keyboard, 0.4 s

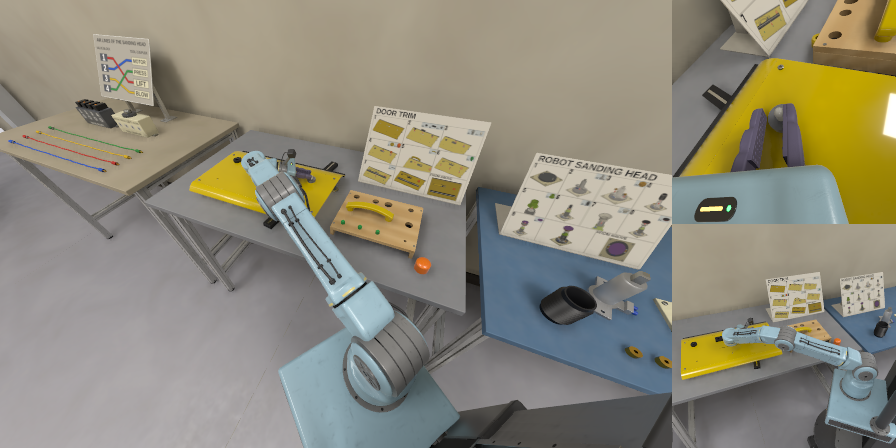R -108 512 734, 93 34 15, 16 1 -99, 21. Head -30 47. Camera 595, 0 73 68, 100 0 0

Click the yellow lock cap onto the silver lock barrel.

> a7 r11 s5 e1 j1
